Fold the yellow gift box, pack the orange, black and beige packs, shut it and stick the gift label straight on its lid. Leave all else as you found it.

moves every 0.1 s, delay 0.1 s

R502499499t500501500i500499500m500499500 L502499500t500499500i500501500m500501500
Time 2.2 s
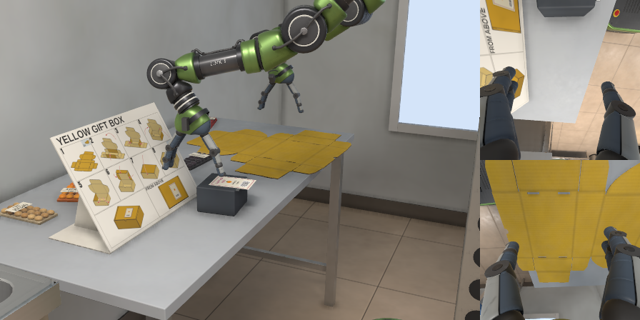C518 R533614746500600500409500540126t500425646i512574647m488574647e587528711 L469615584500600500591500459126t500575645i512426647m488426647e535531582

R503503495499494504500t500509500i500491500m500491500 L506501503503507502500t500491500i500509500m500509500
R506508488498484509500t500512500i500488500m500488500 L514504508508517504500t500488500i500512500m500512500
R512510480497475514500t500511500i500489500m500489500 L525504512512526506500t500489500i500511500m500511500
R519506473497469517500t500510499i500490499m500490499 L535499514514532507500t500489500i500511500m500511500
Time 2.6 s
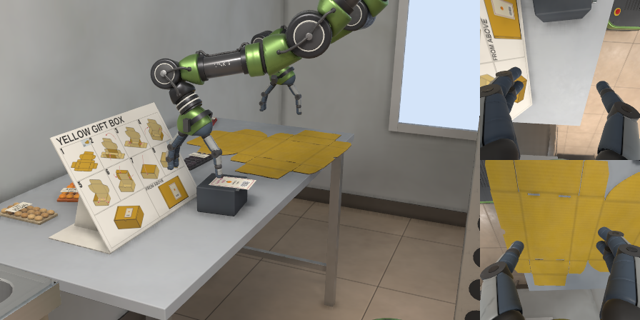C518 R533616744495600498405496532111t500435646i512563647m488563647e589531709 L471616585498600505587504451112t500565646i512436647m488436647e538534582

R526499467497467517500t500511500i500489500m500489500 L542494516515534507500t500489500i500511500m500511500
R531493463497467517500t500511500i500489500m500489500 L546490516515535507500t500489500i500511500m500511500
R533489461497467516500t500512500i500488500m500488500 L547488517515535507500t500489500i500511500m500511500
R534486459497466516500t500511500i500489500m500489500 L548487517514536507500t500489500i500511500m500511500
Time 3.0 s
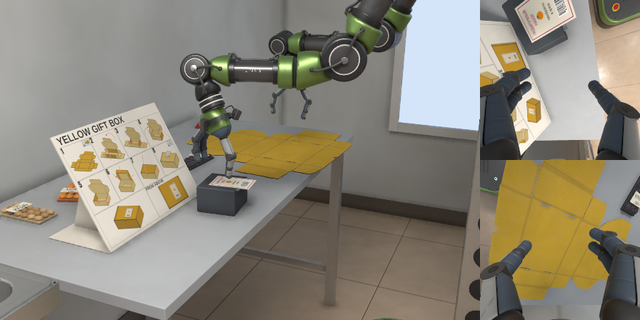C518 R541616734479597490402478498085t500448646i512551647m488551647e607546697 L483614591495597522563520425086t500552646i512449647m488449647e558547580

R535484458497466515500t500511500i500489500m500489500 L549486517514536507500t500489500i500511500m500511500
R536483457497465515500t500511500i500488500m500488500 L549485517514536507500t500489500i500511500m500511500
R537482457496465515500t500511500i500489500m500489500 L550484517514535507500t500489500i500512500m500512500
R538481457496465515500t500509499i500493499m500493499 L550484517514535507500t500495499i500504499m500504499
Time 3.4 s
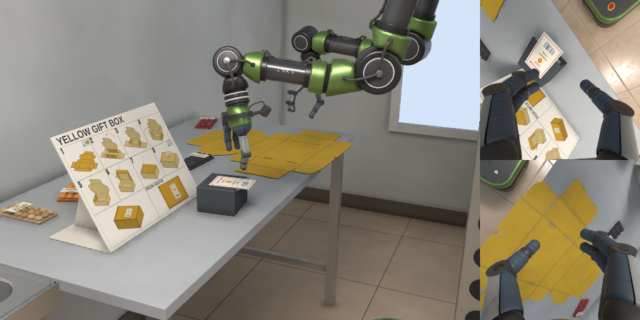C518 R551611720469592477415462464058t500462646i512537647m488537647e627554686 L498610597500592538528537411060t500539646i512462647m488462647e577554578

R538481457497466515500t500503500i500497500m500497500 L551484517514535508500t500485497i500512498m500512498
R537481457497466515500t500508498i500494499m500494499 L551484518514536508500t500496499i500503499m500503499
R535482459498468514500t500517495i500486497m500486497 L548484517514535507500t500487497i500511498m500511498
R531483463498470513500t500505499i500496499m500496499 L545485515512532507500t500504501i500498501m500498501
